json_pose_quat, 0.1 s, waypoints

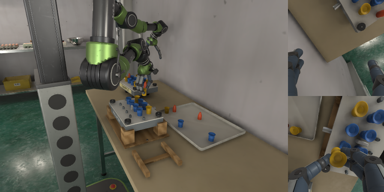R 309 -34 176, -6 -3 -100, -94 -33 7, 14, tips 0 -15 144, 12 17 146, -12 15 146. L 647 450 240, 0 0 -100, -77 64 1, 126, tips 0 75 145, 12 -74 147, -12 -74 147. Base. Camera -156 -851 535, 45 80 -38, 87 -49 1
{"right": {"position": [0.309, -0.034, 0.176], "rotation": [0.029, 0.816, -0.577, -0.017], "gripper": 0.014, "thumb": [0.000, -0.015, 0.144], "index": [0.012, 0.017, 0.146], "middle": [-0.012, 0.015, 0.146]}, "left": {"position": [0.647, 0.450, 0.240], "rotation": [0.001, 0.423, -0.906, -0.003], "gripper": 0.126, "thumb": [0.000, 0.075, 0.145], "index": [0.012, -0.074, 0.147], "middle": [-0.012, -0.074, 0.147]}, "base": [0.000, 0.000, 0.000]}

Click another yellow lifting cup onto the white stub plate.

{"right": {"position": [0.197, 0.012, 0.161], "rotation": [0.032, 0.867, -0.497, -0.018], "gripper": 0.000, "thumb": [0.000, 0.013, 0.128], "index": [0.012, -0.008, 0.135], "middle": [-0.012, -0.008, 0.135]}, "left": {"rotation": [0.001, 0.429, -0.903, -0.001]}}
